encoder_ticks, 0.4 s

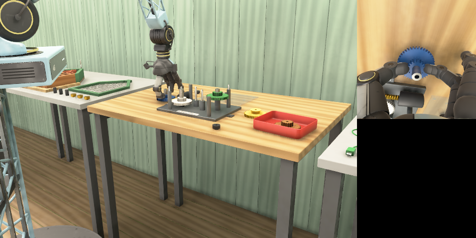R joints -33 48 6 107 -9 24 -6, 570 399 21, 2 3 -100, 63 78 4, 29, tips 0 -27 158, 30 105 171, 0 25 160, -30 106 171. Torso joints 544. Base. Camera 354 -1092 387, 17 94 -30, 98 -19 -3
1670,2593,2114,3260,1949,2322,1981,29,0,-27,158,30,105,171,0,25,160,-30,106,171,544,0,0,2048

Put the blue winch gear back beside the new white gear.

1674,2568,2119,3266,1951,2340,1978,14,0,-23,156,30,96,176,0,18,156,-30,98,175,544,0,0,2048
